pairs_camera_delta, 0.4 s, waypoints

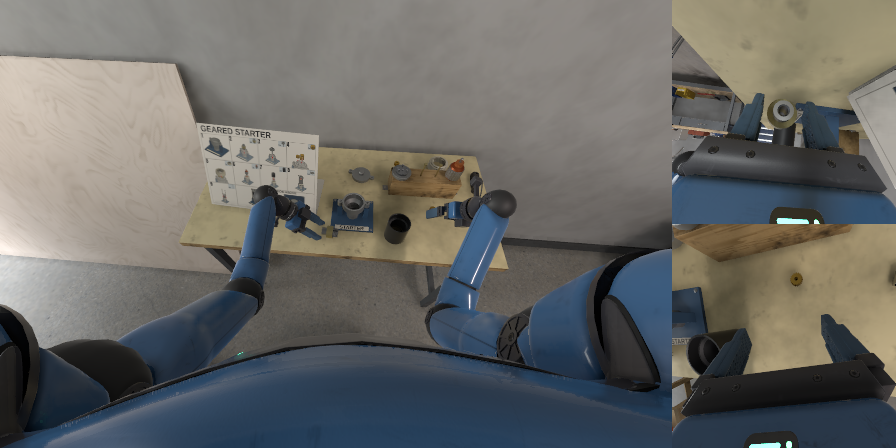R 364 -28 821, -17 9 98, 98 8 17, 94. L -63 21 875, 69 46 56, 16 -85 50, 52. Base. Camera 790, 0 -51 -86

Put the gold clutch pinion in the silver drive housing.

R: position x=+0 y=+0 z=+0 | L: position x=+7 y=+5 z=+6 rotation rx=+0.1 ry=+0.0 rz=-0.1 grip=-40
